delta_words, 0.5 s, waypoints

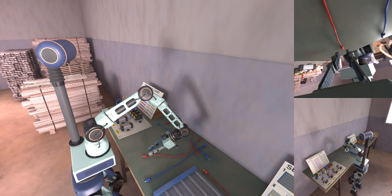R 19 759 710, -77 64 -2, 3 0 -100, 28. Base. Camera 818, -1 43 90, 100 2 0

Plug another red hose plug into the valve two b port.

R left 35 down 39 cw 1 B500500500
